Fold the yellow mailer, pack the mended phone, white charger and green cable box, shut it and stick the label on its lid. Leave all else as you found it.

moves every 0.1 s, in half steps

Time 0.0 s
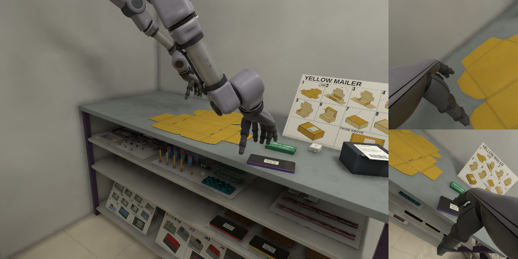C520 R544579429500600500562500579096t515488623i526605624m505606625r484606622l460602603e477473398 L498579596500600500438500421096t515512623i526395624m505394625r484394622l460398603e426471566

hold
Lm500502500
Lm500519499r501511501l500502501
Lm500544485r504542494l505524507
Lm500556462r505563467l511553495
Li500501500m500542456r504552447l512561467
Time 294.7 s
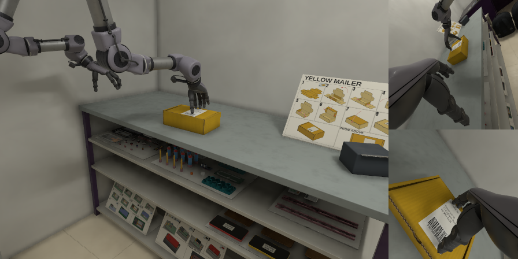C520 R501580539509599494524504597096t515490623i526603625m505602626r484604621l461599605e430521470 L390566564518597516402517507096t515512623i526395624m505394625r484394622l460398603e310512497

R504434441t500498500m500504499
R505444423
R506450414
R506452412m500501500
R506452414
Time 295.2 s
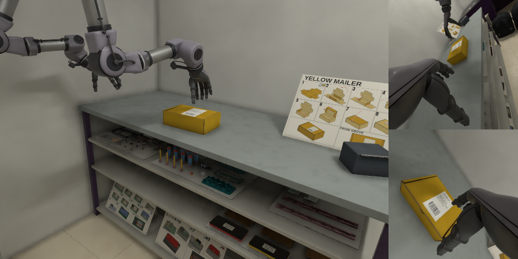C520 R502564519509599493524505597096t515488623i525601626m505606625r484606621l461599605e431523451 L390566564518597515402517507096t515512623i526395624m505394625r484394622l460398603e310512497

R506452412
R507452410
R507454417
R504472449
hold
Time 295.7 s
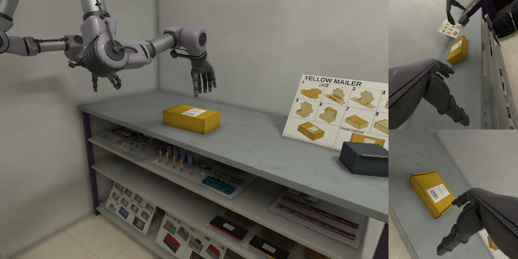C520 R504553499509599492524505597096t515488623i525601626m505606625r484606621l461599605e440516422 L390566564518597515402517507096t515512623i526395624m505394625r484394622l460398603e310512497

R499500502
R499500502
hold
hold
hold
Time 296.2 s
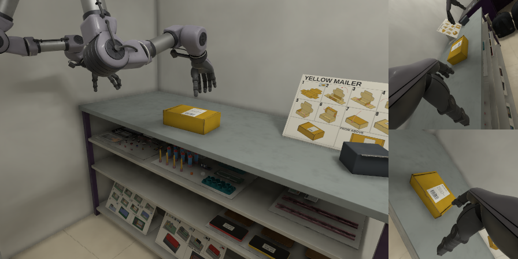C520 R504553499508599492524505597096t515488623i525601626m505606625r484606621l461599605e440516422 L390566564518597515402517507096t515512623i526395624m505394625r484394622l460398603e310512497

hold
hold
hold
hold
hold
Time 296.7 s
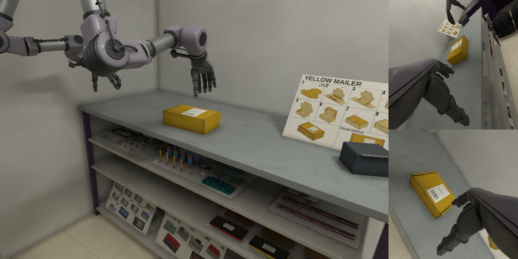C520 R504553499508599492524505597096t515488623i525601626m505606625r484606621l461599605e440516422 L390566564518597515402517507096t515512623i526395624m505394625r484394622l460398603e310512497

hold
hold
hold
hold
hold
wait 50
done
